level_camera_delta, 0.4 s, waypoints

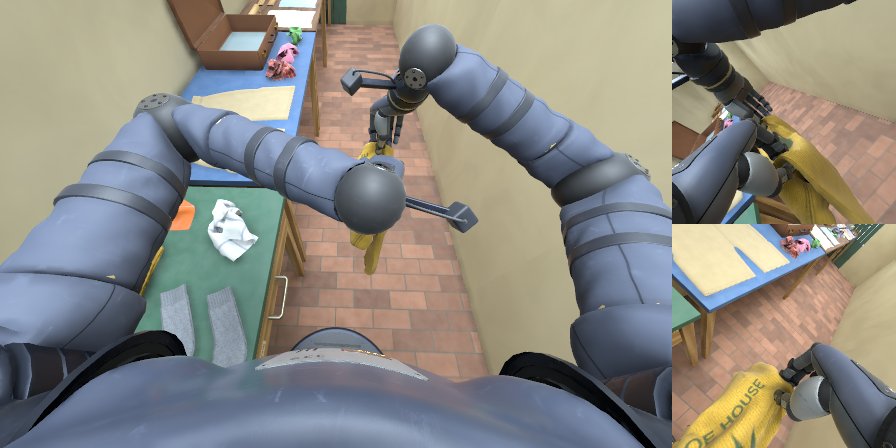R 98 351 426, 2 99 -15, -15 16 98, 0, tips 15 41 123, 21 56 126, 4 56 125, -13 51 122, -28 52 110. L 94 352 279, 7 98 21, -30 22 -93, 0, tips 18 -44 121, 21 -60 125, 4 -59 125, -13 -54 121, -28 -56 109. Base. Head 3 58. Camera 1414, 0 85 53, 100 0 0

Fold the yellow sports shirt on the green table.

R500499499500500500500t502517493i499488495m500495498r500500500l500500500 L500500499500500500499t500490496i500511496m500504498r500499500l500500500 B604500500 E499500
